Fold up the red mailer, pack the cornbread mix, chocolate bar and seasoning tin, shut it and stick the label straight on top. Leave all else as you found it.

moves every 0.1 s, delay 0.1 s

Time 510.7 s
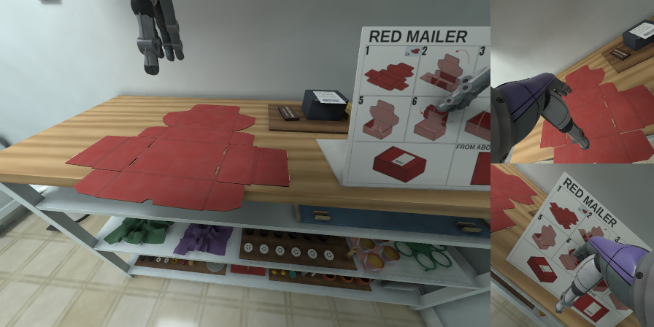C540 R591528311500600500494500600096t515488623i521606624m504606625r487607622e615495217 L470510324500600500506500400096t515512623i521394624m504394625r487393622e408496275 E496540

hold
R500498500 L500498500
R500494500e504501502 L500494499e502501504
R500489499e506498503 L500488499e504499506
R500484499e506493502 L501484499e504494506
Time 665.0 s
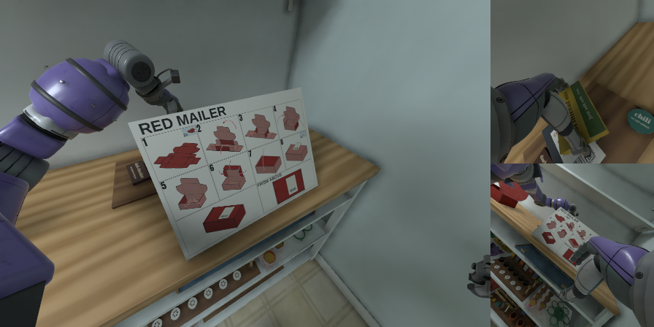C540 R579568260465587535438450561066t515506624i521588626m504588625r487588621e592584178 L444566376511599496511495401096t516522618i521390621m504390622r488391620e396545300 E526540

L486498477503516505500
L486498477503516505500
L487498479502515504500
L492499487501509502500
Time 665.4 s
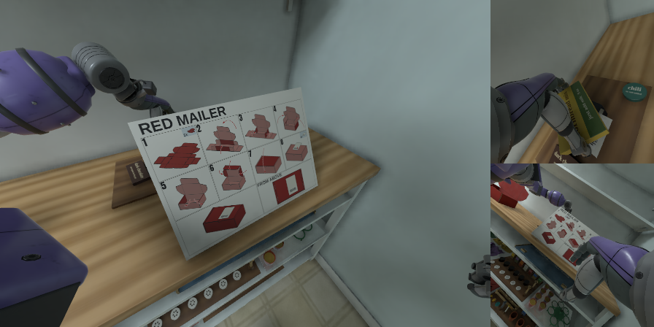C540 R579568260465587535438450561066t515506624i521588626m504588625r487588621e592584178 L437565367502600499487500401096t516522618i521390621m505390622r488391620e385530286 E526540

L496499495
hold
hold
hold
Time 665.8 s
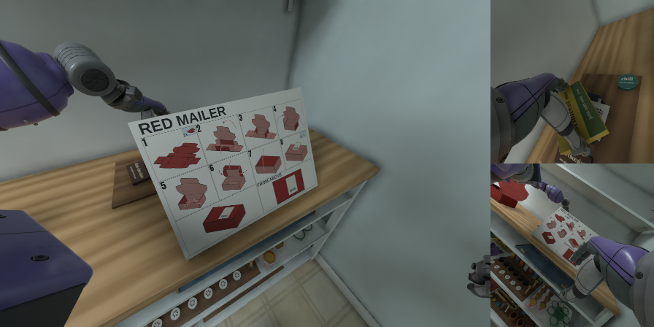C540 R579568260465587535438450561066t515506624i521588626m504588625r487588621e592584178 L435565363500600500479500402096t516522618i521390621m505390622r488391620e382522281 E526540

L501499500500501500500
hold
L502500501 B500500502
L503500502 B500500503
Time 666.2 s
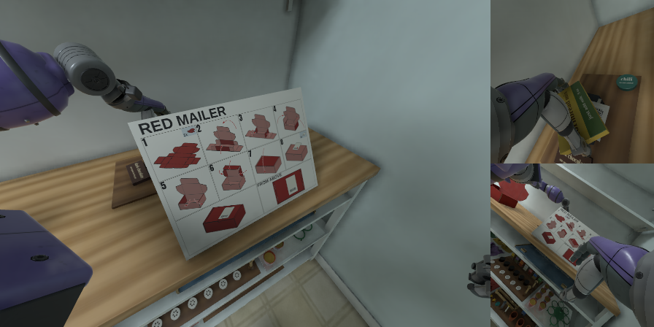C540 R579568260465587535438450561066t515506624i521588626m504588625r487588621e592584178 L435565364500600500478500402096t516522618i521390621m505390622r488391620e382522281 E526540

L505500502500501500500 B499500505
L507499502 B499500506
L508499503500502500500 B499500507
L509500504 B499500508
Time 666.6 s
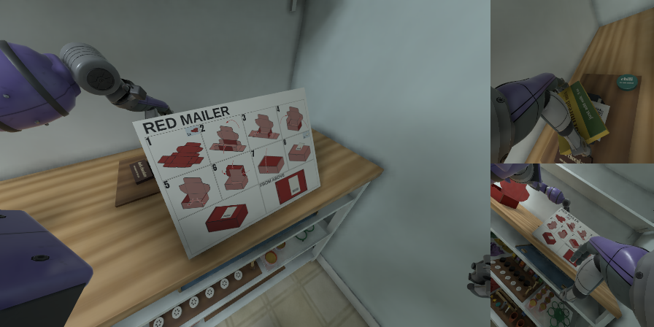C540 R579568260465587535438450561066t515506624i521588626m504588625r487588621e592584178 L438565364500600500477500403096t516522618i521390621m505390622r488391620e383525284 E526540

L511500505500502500500 B499500509
L512499504500502500500 B499500510
L513499504500502500500 B499500512
L515500505500503500500 B499500513
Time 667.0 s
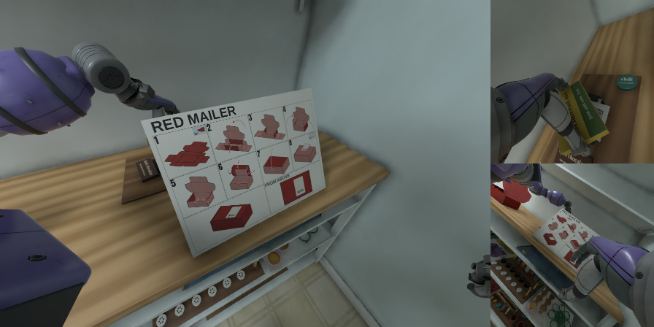C540 R579568260465587535438450561066t515506624i521588626m504588625r487588621e592584178 L442565366500600500474500403096t516522618i521390621m505390622r488391620e386532289 E526540

L516500506500503500500 B499500514
L518500506500503500500 B498500515
L519500506500503500500 B498500516
L520499506500503500500 B498500517
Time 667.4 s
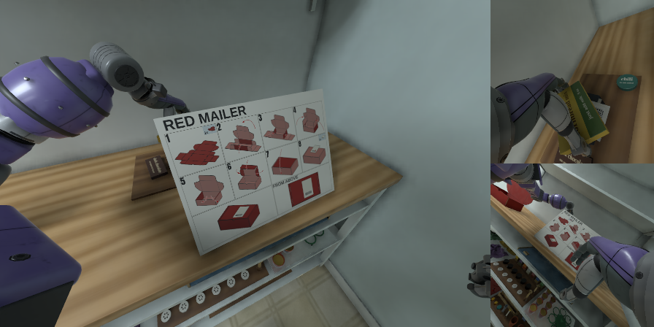C540 R579568260465587535438450561066t515506624i521588626m504588625r487588621e591584178 L449565369500600500470500405096t516522618i521390621m505390622r488391620e391541295 E526540

L521499506500504500500 B498500518
L522500506500504500500 B498500519
L523500506501504500500 B498500520
L524499506501504500500 B498499521
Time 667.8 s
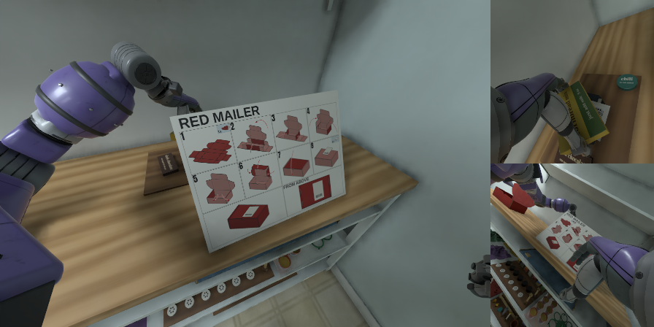C540 R579568260465587535438450561066t515506624i521588626m504588625r487588621e591584178 L458565371500600500465500406096t516522618i521390621m505390622r488391620e399548302 E526540

L526499506500504500500 B498499522
L526499505500504500500 B497500522
L527500505500505500500 B497500523
L526500505500505500500 B497500523
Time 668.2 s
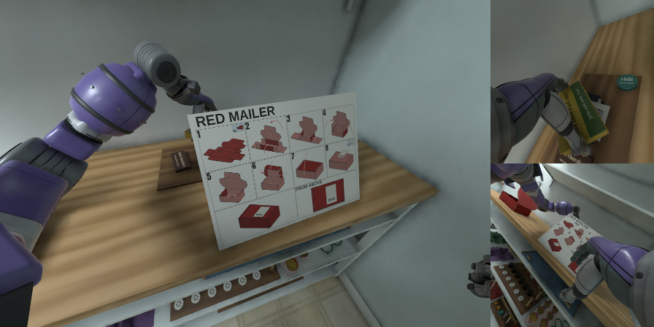C540 R579568260465587535438450561066t515506624i521588626m504588625r487588621e591584177 L469565373500600500459500409096t516522618i521390621m505390622r488391620e408551309 E526540

L528500504500505500500 B498500524
L530499504501504500500 B498500524
L529499504501504500500 B497500524
L529500503500505500500 B497500525
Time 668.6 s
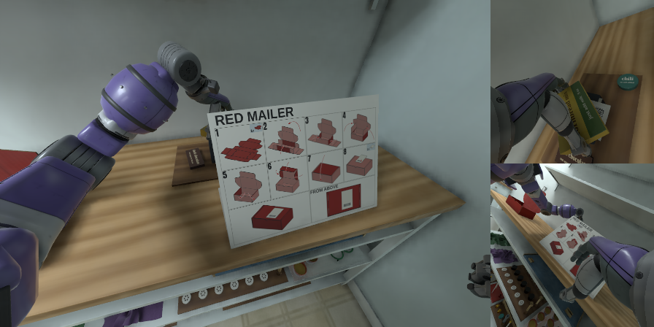C540 R579568260465587535438450561066t515506624i521588626m504588625r487588621e591584177 L481565375500600500453500412096t516522618i521390621m505390622r488391620e418553314 E526540

L530499502500505500500 B497500526
L531500502500505500500 B497500526
L530500502500505500500 B497500525
L531499501500505499500e521498507 B498499526
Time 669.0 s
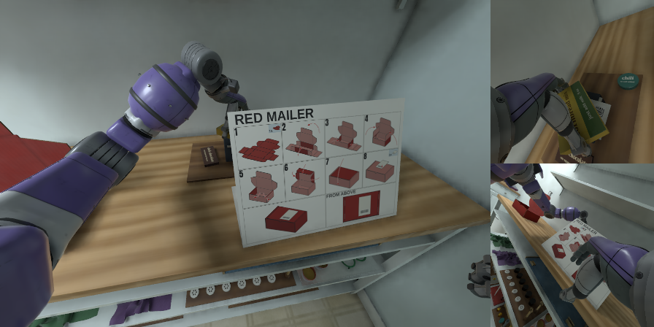C540 R579568260465587535438450561066t515506624i521588626m504588625r487588621e591584177 L494565376500600500447500415096t516522618i521390621m505390622r488391620e428554318 E526540

L531499500500505499500e521496507 B498499526
L531499500501505500500 B497500526
L530500499501505500500 B497500525
L529499499500505500500 B497500525
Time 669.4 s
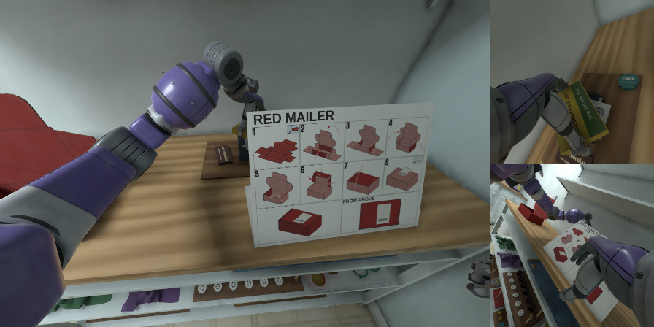C540 R579568260465587535438450561066t515506624i521588626m504588625r487588621e591584177 L507565376500600500441500419096t516522618i521390621m505390622r488391620e437553321 E526540

L530500498500505500500 B497500525
L530499498500505500500 B497500524
L529500497500505500500 B498500525
L528499497500505499500 B498500524
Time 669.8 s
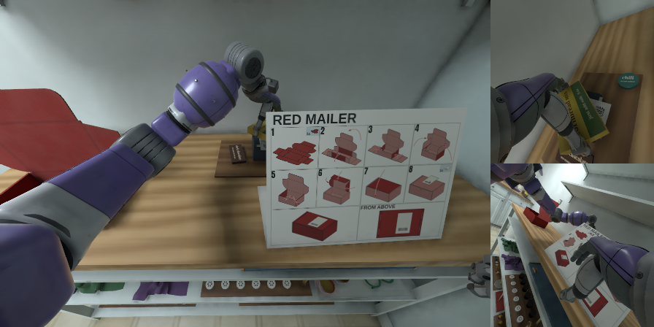C540 R579568260465587535438450561066t515506624i521588626m504588625r487588621e591584177 L520565376500600500435500424096t516522618i521390621m505390622r488391620e448552323 E526540

L527499497501504499500 B497500523
L527499496501504500500 B497500523
L526499495500504500500 B498500522
L525499495500504500500 B498500521
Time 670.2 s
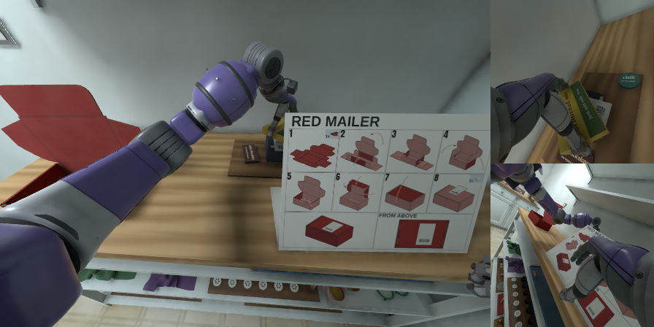C540 R579568260465587535438450561066t515506624i521588626m504588625r487588621e592584178 L531565374500600500430500429096t516522618i521390621m505390622r488391620e457550323 E526540

L524500496500504500500 B498500520
L523499495500504500500 B498499520
L521499495500504500500 B498499519
L521500495500504500500 B498500518
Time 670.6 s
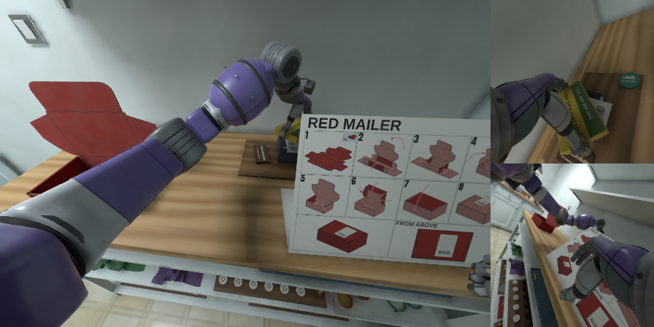C540 R579568260465587535438450561066t515506624i521588626m504588625r487588621e592584178 L541565372500600500426500433096t516522618i521390621m505390622r488391620e465549322 E526540

L520500495501503499500 B498500517
L517499495501503499500 B498500515
L516499495500503500500 B498500514
L516499495500503500500 B498500514
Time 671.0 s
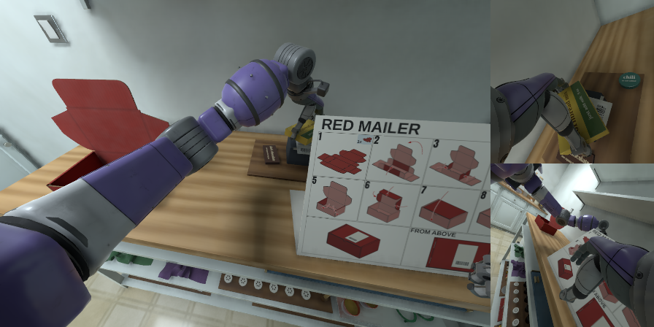C540 R579568260465587535438450561066t515506624i521588626m504588625r487588621e592584178 L549565370500600500423500437096t516522618i521390621m505390622r488391620e471547321 E526540

L514500496500502500500 B499500513
L513500496500502500500 B499500512
L512499497500502500500 B499500510
L510499497 B499500509
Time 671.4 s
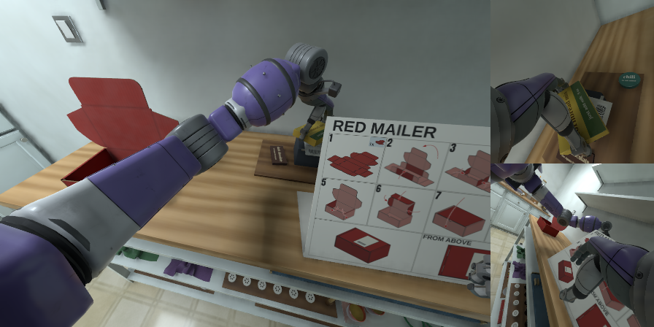C540 R579568260465587535438450561066t515506624i521588626m504588625r487588621e591584178 L555565368500600500421500439096t516522618i521390621m505390622r488391620e476546320 E526540

L509499497500501500500 B499500508
L507500497500501500500 B499500507
L506500498500501500500 B499500505
L504500498500501500500 B500500504
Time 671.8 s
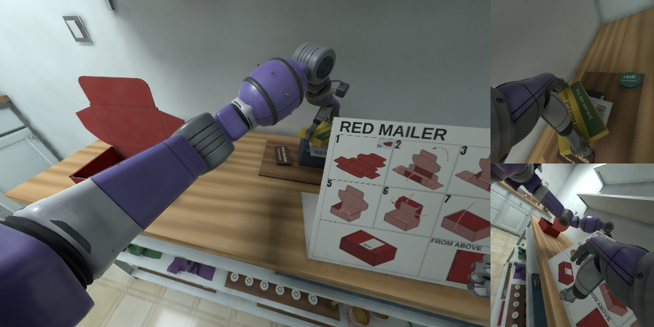C540 R579568260465587535438450561066t515506624i521588626m504588625r487588621e592584178 L559565367500600500420500441096t516522618i521390621m505390622r488391620e479545319 E526540

L503499499 B500500503
L502499500
hold
hold
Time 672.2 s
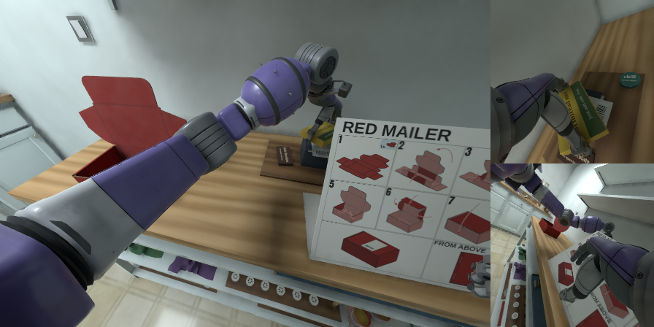C540 R579568260465587535438450561066t515506624i521588626m504588625r487588621e592584178 L560565366500600500419500441096t516522618i521390621m505390622r488391620e480544319 E526540

hold
L500500500
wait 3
L483499502501506498500
L465499503502512497500
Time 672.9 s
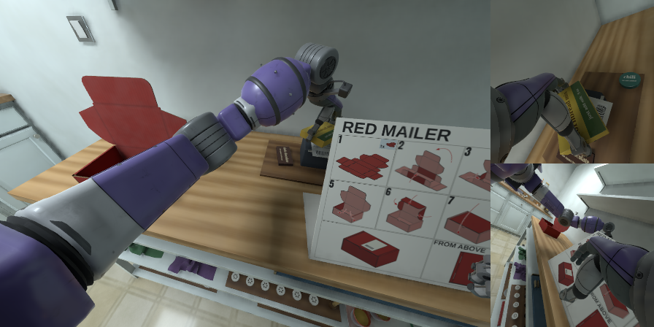C540 R579568260465587535438450561066t515506624i521588626m504588625r487588621e592584178 L560565366500600500419500441096t516522618i521390621m505390622r488391620e480544319 E526540

L454500503502516496500
L452500499502517495500
L453500490502514496500
L454500479501510496500
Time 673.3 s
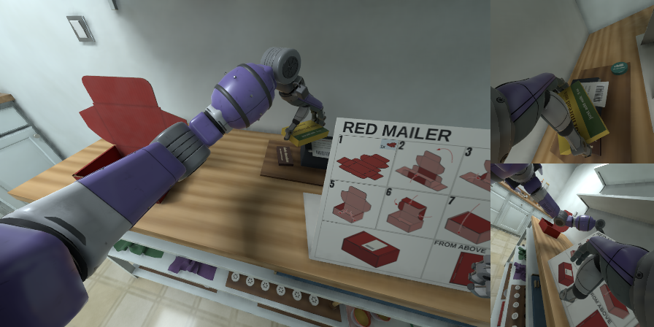C540 R579568260465587535438450561066t515506624i521588626m504588625r487588621e592584178 L544565367506600503409507459096t516522618i521390621m505390622r488391620e463552321 E526540

L458500468501507497500
L461500462500505497500
L463500459500504497500
L464500459500503497500e452510485
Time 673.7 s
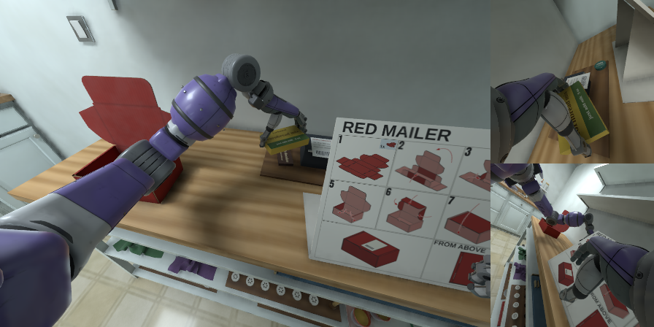C540 R579568260465587535438450561066t515506624i521588626m504588625r487588621e592584178 L526565356512599505406513470096t516522618i521390621m505390622r488391620e442561319 E526540

L461500461500503498500
L457500466499504498500
L453500471499504498500
L450501477499504499500
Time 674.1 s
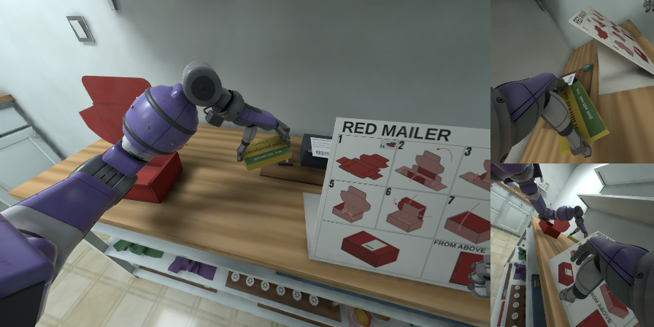C540 R579568260465587535438450561066t515506624i521588626m504588625r487588621e591584178 L510565340517598505405517474096t516522618i521390621m505390622r488391620e422564312 E526540

L448502482499503499500
L447502485499503499500
L448501487500503499500e456487459
L450500489500504500500e472503463
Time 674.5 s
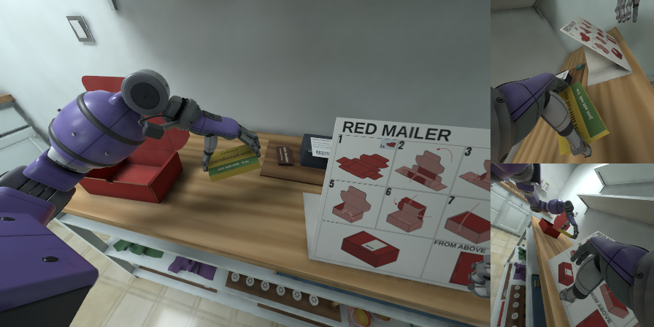C540 R579568260465587535438450561066t515506624i521588626m504588625r487588621e592584178 L489566332519598504404520478096t516522618i521390621m505390622r488391620e398559297 E526540

L450502494499504500500e486517469
L447503499499505501500e493521474
L446503505500506503500
L446502510500508505500
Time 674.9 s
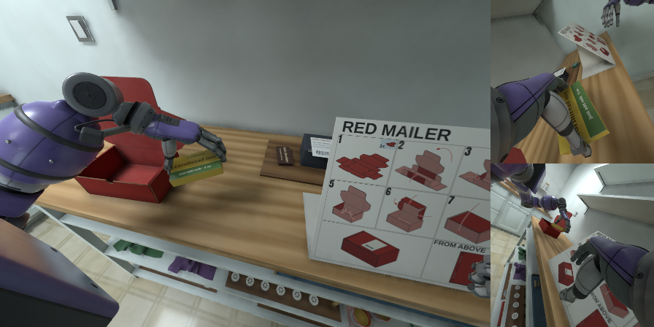C540 R579568260465587535438450561066t515506624i521588626m504588625r487588621e592584178 L467567330521598504404521484096t516522618i521390621m505390622r488391620e391565283 E526540

L449503514499509506500
L450503518499509506500
L449503520500509505500
L451503520500509505500
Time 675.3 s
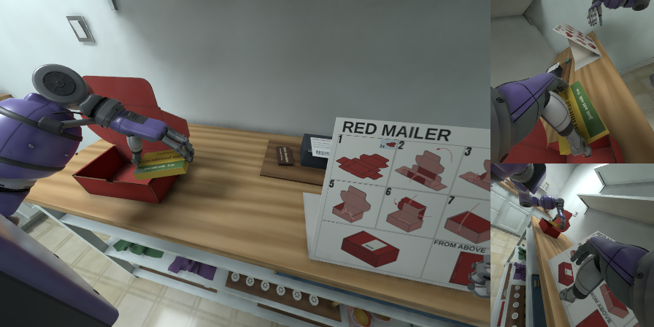C540 R579568260465587535438450561066t515506624i521588626m504588625r487588621e592584178 L445568336515599501401515496096t516522618i521390621m505390622r488391620e389564281 E526540

L450503521500509506500e492469507
L450503520500509506500e490460507
L452506519500509506500e491455506
L458511517500508505500e495456508
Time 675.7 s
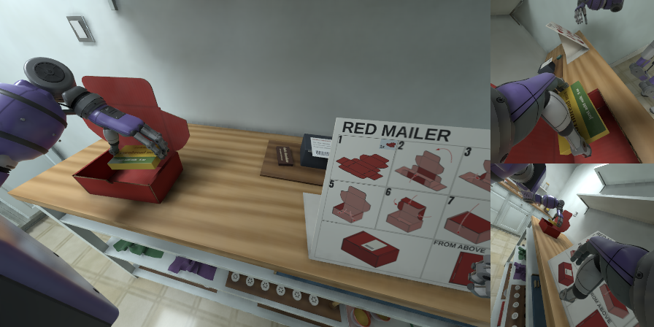C540 R579568260465587535438450561066t515506624i521588626m504588625r487588621e592584178 L424570344508600500401508509096t516522618i521390621m505390622r488391620e386552284 E526540

L469518513501505504500e498472506
L485527506e500498501
L496532502e501512499
L500533501500500500500
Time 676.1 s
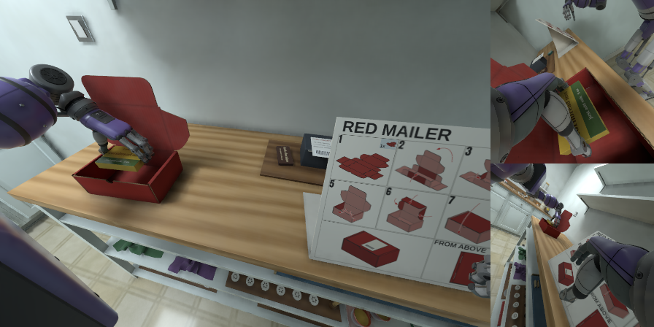C540 R579568260465587535438450561066t515506624i521588626m504588625r487588621e592584178 L411577349504600499401504517096t516522618i521390621m505390622r488391620e385541286 E526540

L500532500
L500530500
L500525500
L500516500
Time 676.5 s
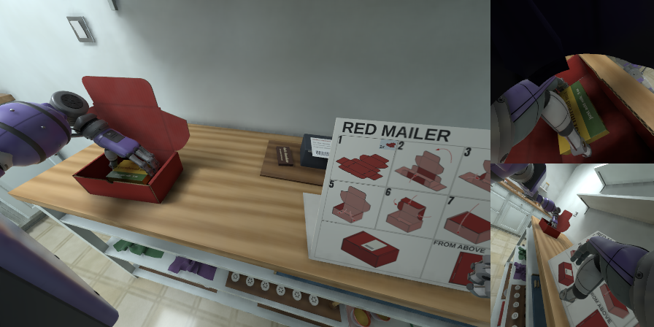C540 R579568260465587535438450561066t515506624i521588626m504588625r487588621e591584178 L411592349504600499401504517096t516522618i521390621m505390622r488391620e386547286 E526540

L500509500
hold
hold
Lm499504502r501507502
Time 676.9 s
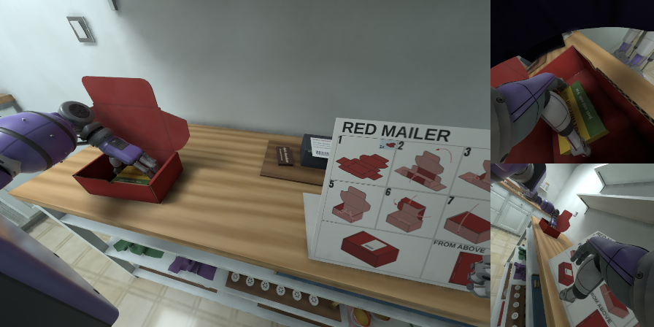C540 R579568260465587535438450561066t515506624i521588626m504588625r487588621e591584178 L411596350504600499401504517096t516522618i521390621m505390622r488391620e386549286 E526540

hold
L500501500i500513504m499504501r501506502
Lt498497501i500505502m500502500r500502501
Lt500499500i500501500m501500499r500501500
Lt500501500i500500499m501499499r500499499
Lt499501499i500499499m500499498r500499499
Lt500503498i500499499m500498498r500498499
Lt499503498i500497498m500496497r500497498
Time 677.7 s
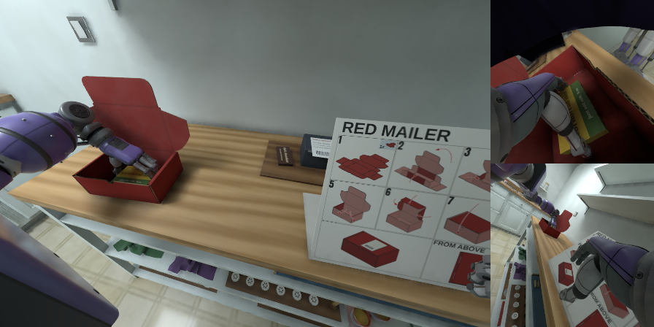C540 R579568260465587535438450561066t515506624i521588626m504588625r487588621e591584178 L411596350504600499401504517096t516524617i521387619m505389622r488389619e386550286 E526540

Lt496503498i500497498r500497498
L501499500t498503497i500497498
L500491500i500497498m500495497r500492495
L500479500t500501498i500496498m500495497r500493495
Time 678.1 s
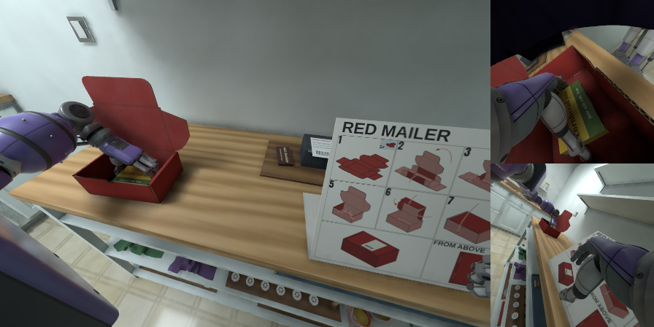C540 R579568260465587535438450561066t515506624i521588626m504588625r487588621e592584178 L411596350504600499401504517096t514528614i521384617m505385619r488386618e386550285 E526540

L500465500t500499500
L501456499t501501499m499498499
L506452498500499500500t501498502
L513454495500498499500i500501501m500501501r500502501
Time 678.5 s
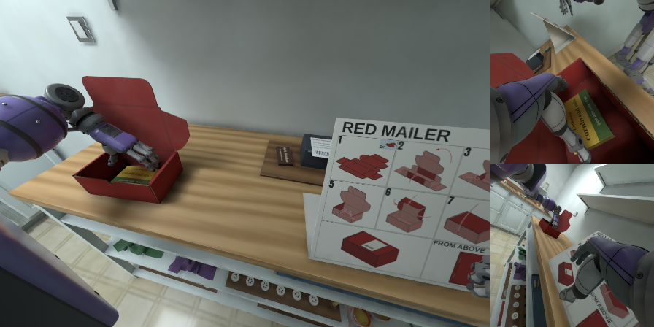C540 R579568260465587535438450561066t515506624i521588626m504588625r487588621e591584178 L411583349504600500401504517096t514529613i521380615m504380616r488379613e385545286 E526540

L528469489499495497500i500502502m500502502r500503502
L541487482499493496500t500498501i500504503m500504503r500504503
L549495479500491495500t500497502m500504503r500503503
L552496478500490495500t500496503i500504503m500504503r500504503
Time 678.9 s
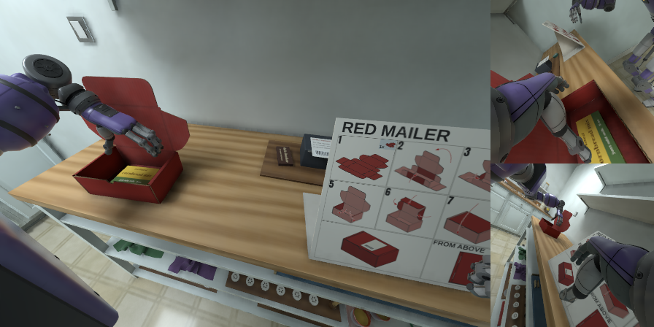C540 R579568260465587535438450561066t515506624i521588626m504588625r487588621e591584178 L422570345506600500401506510096t515526615i521382617m504382618r488381614e385548284 E526540

L552497478500490494500t500496502i500504502m500503502r500504502
L552497479500491494500t500496502i500505503m500504503r500504502e502517492
L552497480500491494500t500497502i500504502m500504502r500504502
L554498481499491494500t500497502i500504503m500504503r500504503
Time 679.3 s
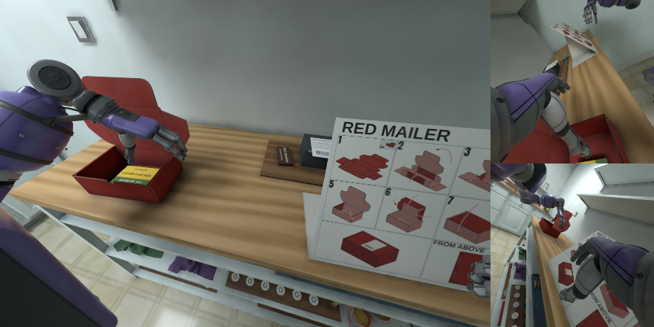C540 R579568260465587535438450561066t515506624i521588626m504588625r487588621e592584178 L444568336513599502401513496096t515522617i521387620m504386621r488386617e386559280 E526540

L555498486499492494500t500497502i500504502m500504502r500504503
L554497492500493495500t500495503i500505503m500505503r500505503
L543498497500495497500t500495503i500505502m500505502r500505502
L530499500500497498500t500495503m500504501
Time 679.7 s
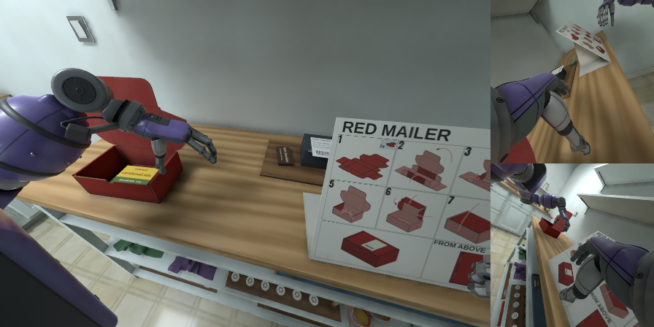C540 R579568260465587535438450561066t515506624i521588626m504588625r487588621e592584178 L467566330519598503403519484096t515518620i521392623m504391624r488391621e387557282 E526540

L522500502500498499500t500494502i500502501
L520500503t500494502i500502501
L518500504500499500500t500497501i500499500e500473510
L518500504500498500500t500496501i500501500m500502500r500501500e511505515
